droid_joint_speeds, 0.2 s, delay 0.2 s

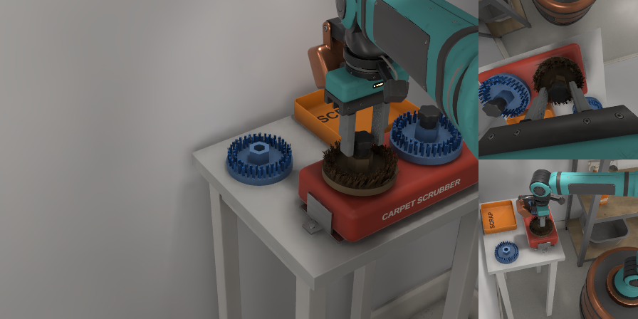R joints 21 -7 108 0 79 -20, 551 -190 128, 0 1 -100, 2 100 1, 43. Camera -140 375 753, 71 -37 -60, -49 -87 -3

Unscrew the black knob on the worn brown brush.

[-0.01, 0.00, 0.00, -0.02, 0.00, 1.99, 0.61]
